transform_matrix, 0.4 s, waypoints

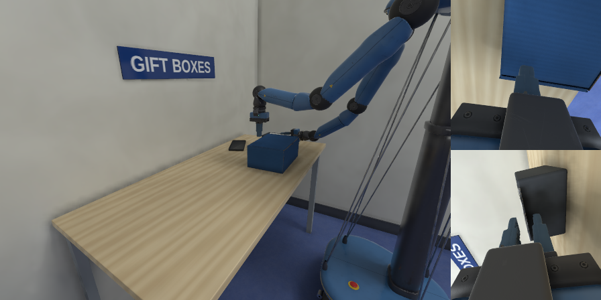R 645 -349 76, 99 -8 -11, -11 1 -99, 23. L 631 95 187, 0 0 -100, -100 -2 0, 0. Base. Camera 156 1139 471, 53 -79 -31, -83 -55 -4
right matrix: -0.085 -0.113 0.990 0.645 -0.996 0.014 -0.084 -0.349 -0.004 -0.994 -0.114 0.076; gripper: 0.023
left matrix: 0.021 -1.000 0.000 0.631 -1.000 -0.021 -0.001 0.095 0.001 0.000 -1.000 0.187; gripper: 0.000
base: 0.000 0.000 0.000

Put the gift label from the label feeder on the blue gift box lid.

right matrix: -0.094 -0.087 0.992 0.649 -0.996 0.012 -0.093 -0.349 -0.004 -0.996 -0.088 0.076
base: 0.000 0.000 -0.001
